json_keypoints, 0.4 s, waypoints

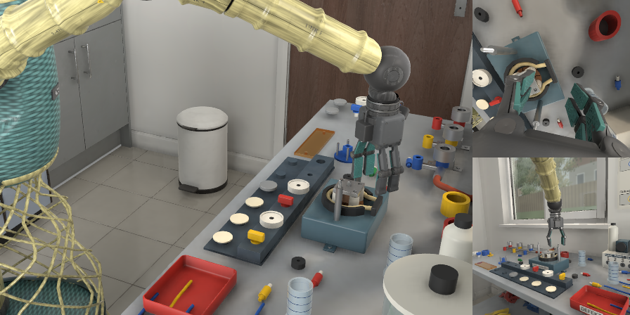R 944 -340 140, 1 0 -100, 45 -89 0, 68. Camera 680 -1482 747, -1 90 -45, 100 2 1
{"arm": {"points": [942.8, -340.2, 260.1, 924.0, -300.8, 139.9, 963.7, -379.7, 140.3]}}

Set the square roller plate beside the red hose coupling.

{"arm": {"points": [910.7, -308.8, 260.1, 910.3, -265.2, 139.9, 911.8, -353.5, 140.3]}}
